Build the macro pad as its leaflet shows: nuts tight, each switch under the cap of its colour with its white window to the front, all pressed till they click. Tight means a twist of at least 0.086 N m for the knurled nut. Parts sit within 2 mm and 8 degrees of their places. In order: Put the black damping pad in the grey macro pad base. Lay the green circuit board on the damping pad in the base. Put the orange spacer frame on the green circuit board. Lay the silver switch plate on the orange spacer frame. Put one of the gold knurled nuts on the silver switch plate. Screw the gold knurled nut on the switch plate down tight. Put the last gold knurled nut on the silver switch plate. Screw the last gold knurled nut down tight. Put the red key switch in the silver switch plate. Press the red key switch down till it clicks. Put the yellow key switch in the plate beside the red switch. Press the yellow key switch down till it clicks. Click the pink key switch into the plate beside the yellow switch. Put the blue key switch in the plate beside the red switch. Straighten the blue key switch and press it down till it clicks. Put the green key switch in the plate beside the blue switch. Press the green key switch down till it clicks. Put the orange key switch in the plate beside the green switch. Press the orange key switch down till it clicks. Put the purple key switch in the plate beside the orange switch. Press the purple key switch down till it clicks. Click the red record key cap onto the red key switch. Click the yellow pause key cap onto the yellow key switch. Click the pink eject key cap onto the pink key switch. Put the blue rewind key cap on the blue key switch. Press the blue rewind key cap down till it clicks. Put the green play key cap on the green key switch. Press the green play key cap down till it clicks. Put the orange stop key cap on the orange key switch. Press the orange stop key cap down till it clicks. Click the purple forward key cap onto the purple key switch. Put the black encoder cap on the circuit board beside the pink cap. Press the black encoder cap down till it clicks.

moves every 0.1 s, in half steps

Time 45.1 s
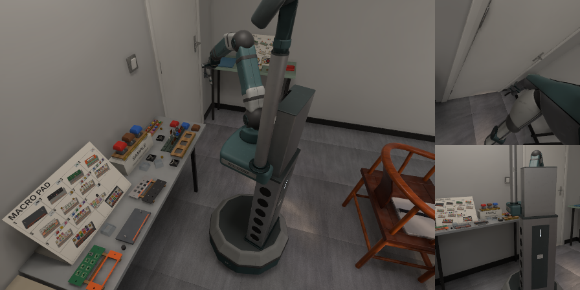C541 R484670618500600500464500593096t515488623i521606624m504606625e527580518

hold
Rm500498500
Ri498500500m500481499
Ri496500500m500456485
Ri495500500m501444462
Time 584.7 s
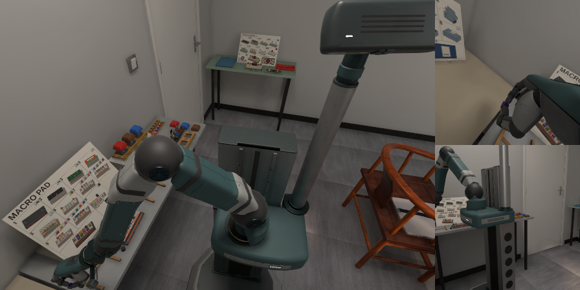C541 R383706319481596478402481505004t519533606i519559608m507545563e468587340

R504524610513510506500
R510526610513510506500
R513524610515510504500
R518524609513510503500
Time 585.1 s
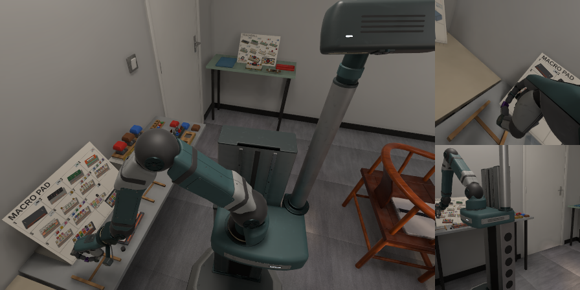C541 R385711341476596489403477510004t519533606i519559608m507545563e465588349

R522526607513510503500
R528526607514510502500
R531526607514510502500
R535526605516510503500
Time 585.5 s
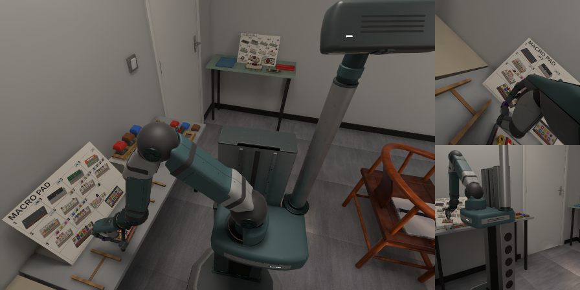C541 R391716363474596500405474515004t519533606i519559608m507545563e463590358

R540526601516510503500
R543526601516512500500
R546526598516512500500
R544528594514512499500
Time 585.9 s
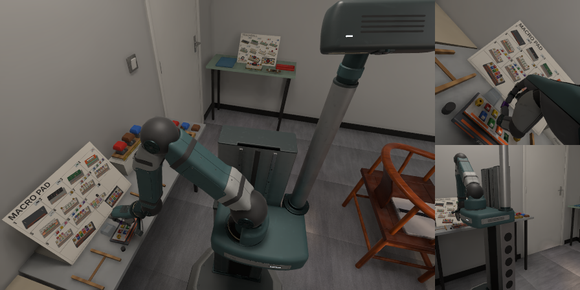C541 R400722383473596512406471519004t519533606i519559608m507545563e462593368

R539528585514510499500
R528534557510508498500
R516536531506504499500
R507526514
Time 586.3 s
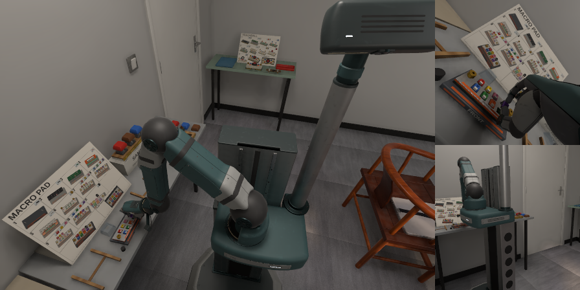C541 R404729393475595519407471522004t519533606i519559608m507545563e460599375

hold
hold
hold
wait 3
R498506499
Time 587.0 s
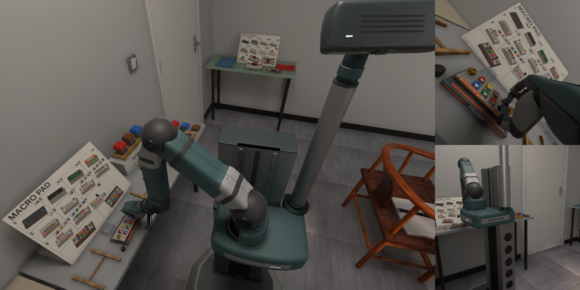C541 R405729394475595519407471522004t519533606i519559608m507545563e459600376

R500512497
R500512497
R500508500
hold
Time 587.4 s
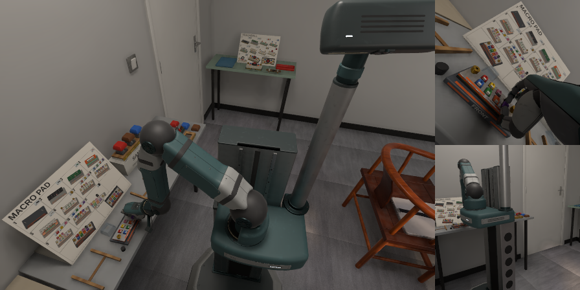C541 R404731393475595519407471522004t519533606i519559608m507545563e458602376

hold
hold
Rt500505498i500496498
Rt499500500i500499500
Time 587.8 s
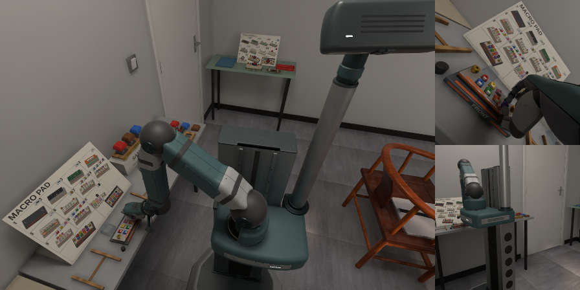C541 R404731393475595519407471522004t519533606i519559608m507545563e457602376

Rt500498500i500502500
hold
hold
Rt499500500i499502500m500499505
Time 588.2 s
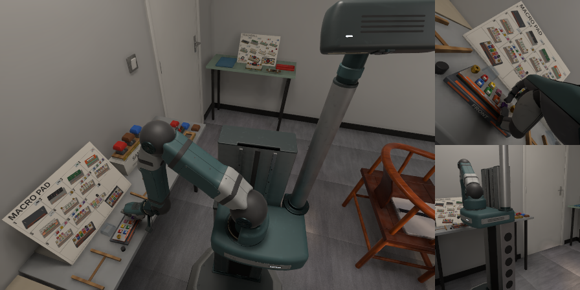C541 R404731393475595519407471522006t519532606i519561608m507545563e457602376

R500496500498500499500i499501500m500498507
R503490500497500495500m500498507
R504488498496500489500m500500506
R506492499496500486500
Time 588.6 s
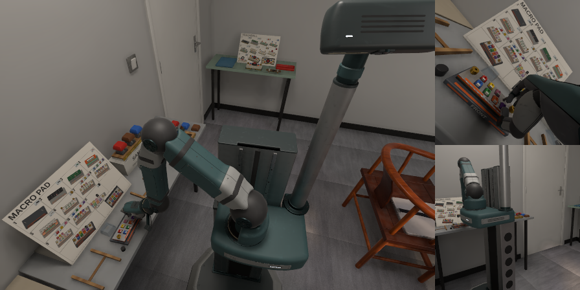C541 R405730393480596517406476523005t518532606i518562608m507543572e459599376

R506496499496500486500m500500503
R506498499496500486500
R506498499496500486500
R506496499496500486500
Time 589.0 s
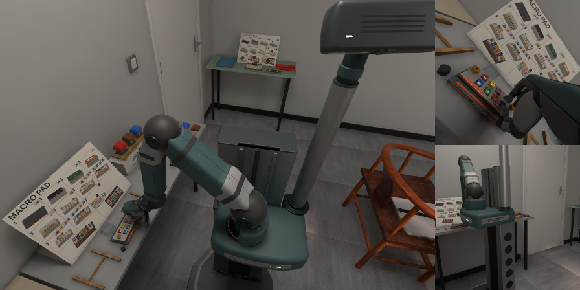C541 R406729393488598514404485523005t518532606i518562608m507543574e462596375

R507498498496500486500
R506498499496500486500
R504498501496500489500
R503498500
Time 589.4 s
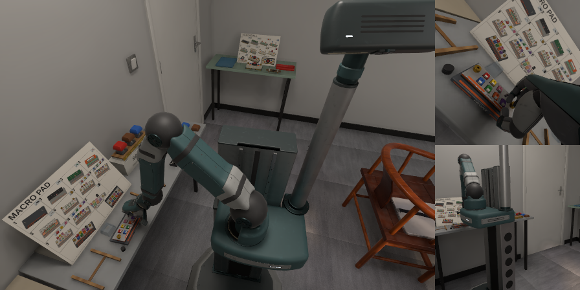C541 R408729393497599511403495523005t518532606i518562608m507543574e463594375

hold
hold
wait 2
R500504500
R500510500
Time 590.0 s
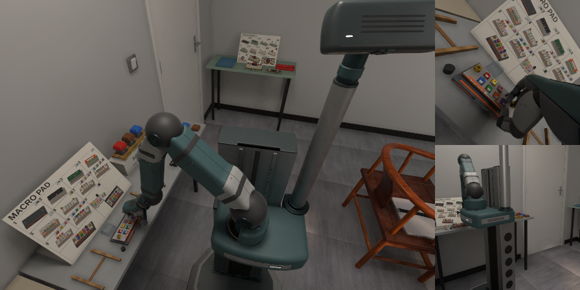C541 R408729393497599511403495523005t518532606i518562608m507543574e463594374

R500514500
R500512500
hold
hold
Ri499501502
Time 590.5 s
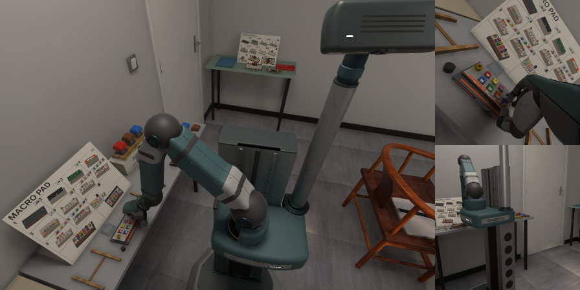C541 R408731393497599511403494523005t518532606i518561606m507543574e462595375

hold
hold
R502488501t498488501i497516502
R502466501t497482507i496531510
R502440501t496478513i497527512
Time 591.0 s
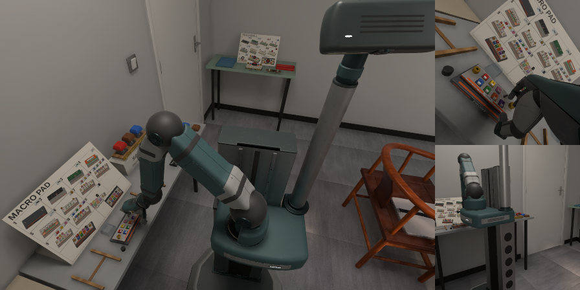C541 R408726393497599511403495523028t516519611i515582614m507543574e464593374

R500428500t497485511i499511509
R500436500t499492506i501501504
R500452500t499497502i501498502
R500474500t499498501
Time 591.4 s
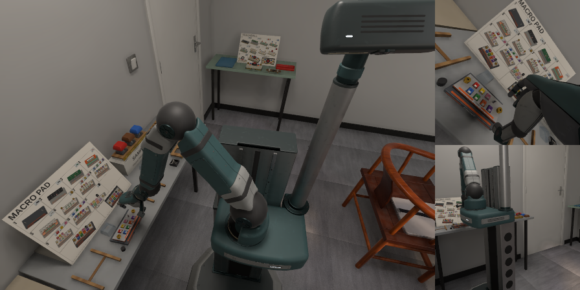C541 R408714393497599511403495523043t514508620i515588621m507543574e473584371

Rt501499501
Ri500499500
hold
hold
hold
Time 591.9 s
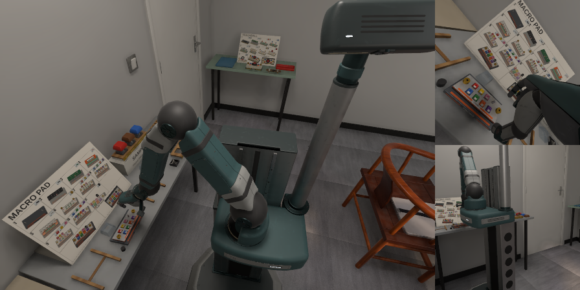C541 R408714393497599511403495523043t515507620i515587621m507543574e474583370

B498500500
B493500500
B486500500
B480500500
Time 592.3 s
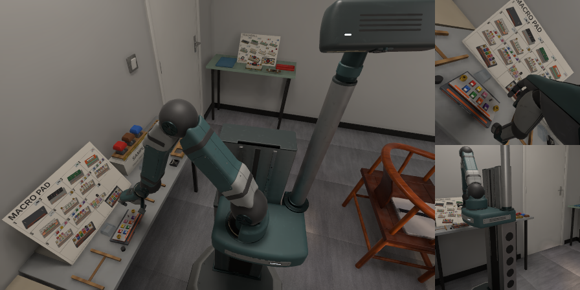C541 R409714395497599511403495523043t515507620i515587621m507543574e475583373

B474500500
B469500500
B464500500
B459500500
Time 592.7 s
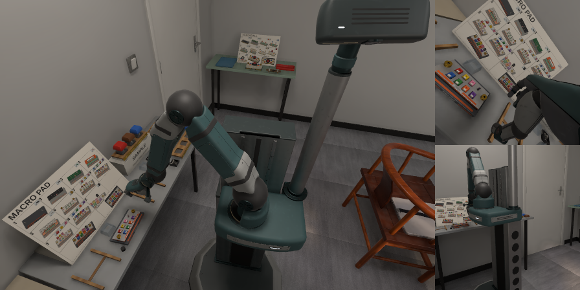C541 R411714409497599511403495523043t515507620i515587621m507543574e477583385

B453500501
B448500501
B445500501
B441500500
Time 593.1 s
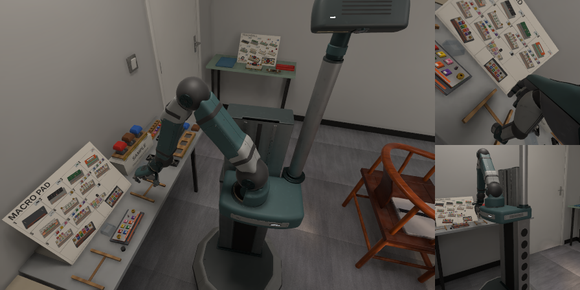C541 R416714431497599511403495523043t515507620i515587621m507543574e481583406

B437500500
B434500500
B431500501
B428500501
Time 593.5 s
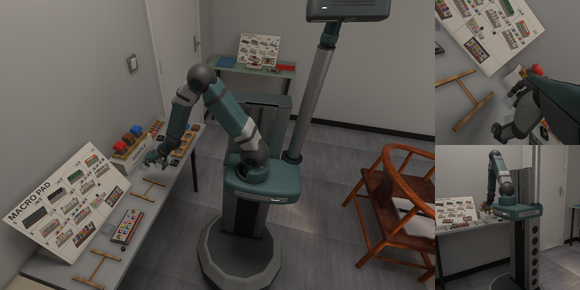C541 R421714458497599511403495523043t515507620i515587621m507543574e486583432

B426500501
B424500501
B423500501
B422500501
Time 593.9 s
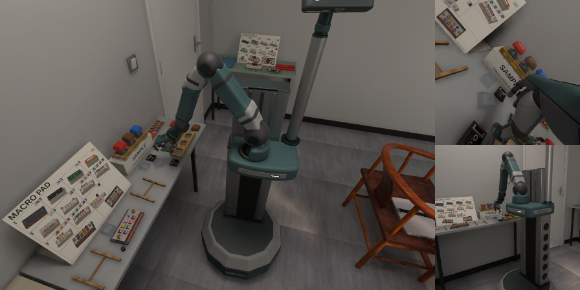C541 R426714485497599511403495523043t515507620i515587621m507543574e492583463

B422500500
B421500500
B423500501
B423500501
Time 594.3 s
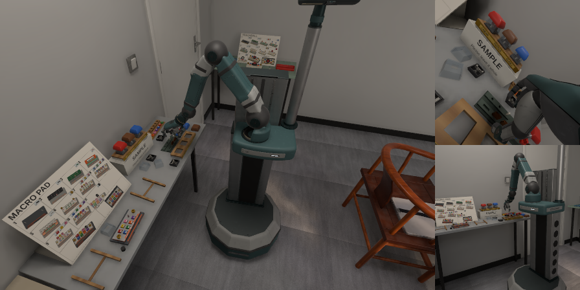C541 R432714520497599511403495522043t515507620i515587621m507543574e498583494

B425500501
B426500500
B429500501
B432500501
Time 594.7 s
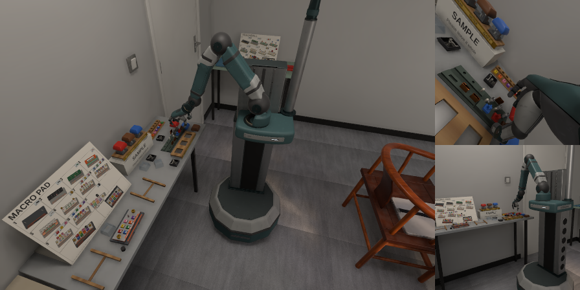C541 R438714550497599511403495522043t515507620i515587621m507543574e503583524

B435500501
B438500500
B441500500
B446500500
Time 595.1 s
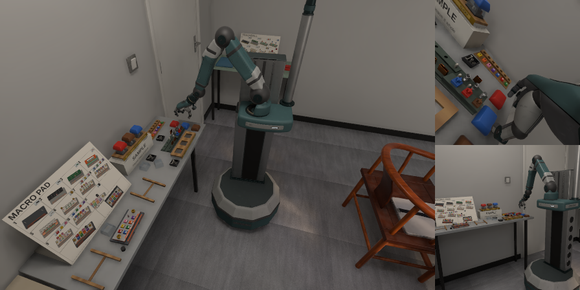C541 R442714572497599511403495522043t515507620i515587621m507543574e508583550

B451500501
B456500501
B460500500
B465500500
